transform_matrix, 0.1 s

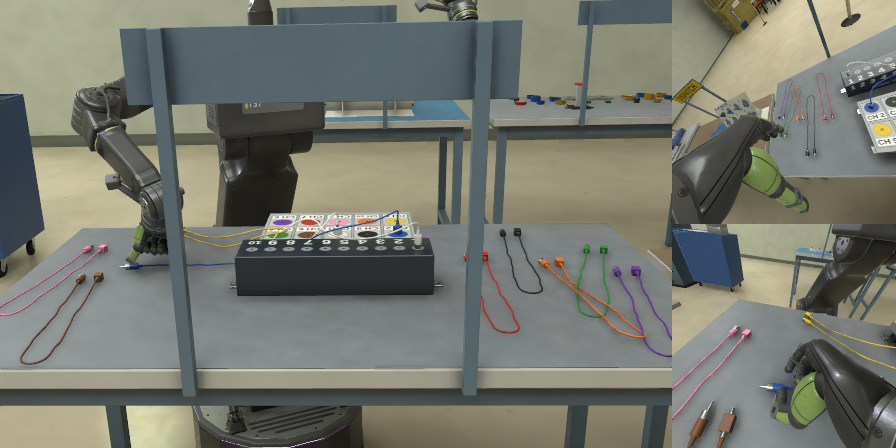R 372 -396 24, -26 -44 -86, -87 49 1, 14, tips 17 26 106, 17 68 107, 6 44 75, -10 40 66, -22 39 60. L 406 383 345, 0 0 -100, -100 0 0, 96, tips 15 12 123, 21 -106 124, 4 -106 125, -13 -107 122, -28 -104 102. Base. Camera 1792 -510 530, -88 35 -31, 38 93 -2
right matrix: -0.422 -0.870 -0.256 0.372 -0.750 0.494 -0.440 -0.396 0.509 0.007 -0.861 0.024; gripper: 0.014; thumb: 0.017 0.026 0.106; index: 0.017 0.068 0.107; middle: 0.006 0.044 0.075; ring: -0.010 0.040 0.066; little: -0.022 0.039 0.060
left matrix: 0.001 -1.000 -0.003 0.406 -1.000 -0.001 -0.001 0.383 0.001 0.003 -1.000 0.345; gripper: 0.096; thumb: 0.015 0.012 0.123; index: 0.021 -0.106 0.124; middle: 0.004 -0.106 0.125; ring: -0.013 -0.107 0.122; little: -0.028 -0.104 0.102
base: 0.000 0.000 0.000

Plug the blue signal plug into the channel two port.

right matrix: -0.320 -0.927 -0.197 0.370 -0.801 0.376 -0.467 -0.398 0.506 0.008 -0.862 0.017; little: -0.021 0.039 0.060
left matrix: 0.001 -1.000 -0.002 0.406 -1.000 -0.001 -0.002 0.383 0.002 0.002 -1.000 0.345
